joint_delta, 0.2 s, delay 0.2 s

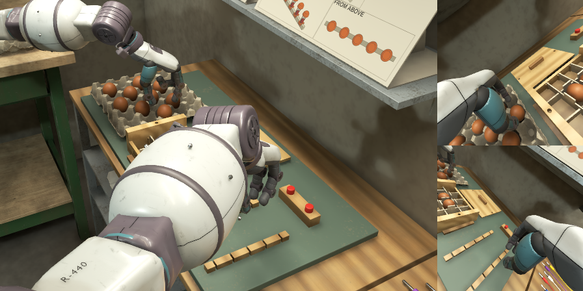R joints 124 75 -99 111 75 -51 24, 718 -383 174, 0 0 -100, 96 29 0, 19, tips 21 38 153, 30 78 155, 6 77 155. L joints 94 43 -66 102 50 -71 42, 812 136 113, 0 0 -100, -97 24 0, 25, tips 21 -26 153, 22 -90 155, 9 -54 93. Torso joints 419. Base. Camera 258 -919 801, 47 66 -58, 83 -56 2

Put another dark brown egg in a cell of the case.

R500499500499500500500501i500500500 L491498498494492509499502t500502500i499498500m500499500 B500500500
